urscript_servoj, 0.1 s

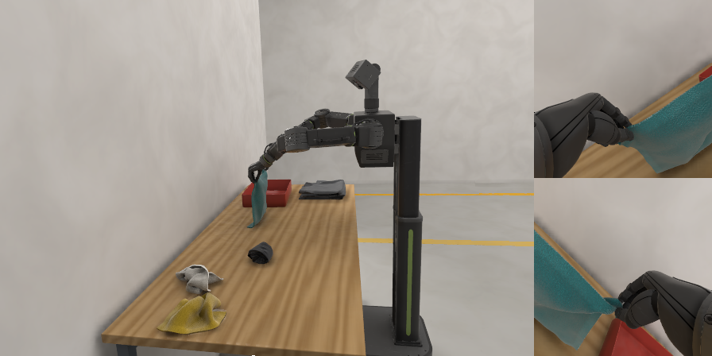R joints 100 48 -115 104 43 -48 76, 609 -193 247, 18 2 -98, 98 8 18, 0, tips 11 35 102, 18 48 105, 3 47 104, -10 43 102, -24 45 92. L joints 93 29 -107 98 41 -53 93, 609 33 247, 16 -21 -96, -98 3 -17, 0, tips 13 -33 106, 19 -45 106, 4 -43 107, -10 -39 102, -23 -40 92. Torso joints 813. Base. Camera 162 1840 676, 20 -95 -22, -98 -20 -6
servoj([1.7400, 0.8404, -2.0115, 1.8130, 0.7483, -0.8300, 1.3318]) # right
rq_move(255) # right
set_thumb([0.011, 0.035, 0.102]) # right
set_index([0.018, 0.048, 0.105]) # right
set_middle([0.003, 0.047, 0.104]) # right
set_ring([-0.010, 0.043, 0.102]) # right
set_little([-0.024, 0.045, 0.092]) # right
servoj([1.6200, 0.5123, -1.8666, 1.7119, 0.7134, -0.9187, 1.6253]) # left
rq_move(255) # left
set_thumb([0.013, -0.033, 0.106]) # left
set_index([0.019, -0.045, 0.106]) # left
set_middle([0.004, -0.043, 0.107]) # left
set_ring([-0.010, -0.039, 0.102]) # left
set_little([-0.023, -0.040, 0.092]) # left
set_torso([0.813])
set_base([0.000, 0.000, 0.0000])

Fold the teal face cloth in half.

servoj([1.7208, 0.8765, -2.0402, 1.8925, 0.6282, -0.8411, 1.4265]) # right
rq_move(253) # right
set_thumb([0.014, 0.045, 0.099]) # right
set_index([0.017, 0.040, 0.102]) # right
set_middle([0.004, 0.046, 0.104]) # right
servoj([1.5804, 0.5411, -1.8730, 1.7913, 0.5982, -0.9463, 1.7020]) # left
set_thumb([0.015, -0.053, 0.098]) # left
set_index([0.017, -0.034, 0.102]) # left
set_middle([0.004, -0.036, 0.104]) # left
set_torso([0.811])
set_base([0.000, 0.000, 0.0001])
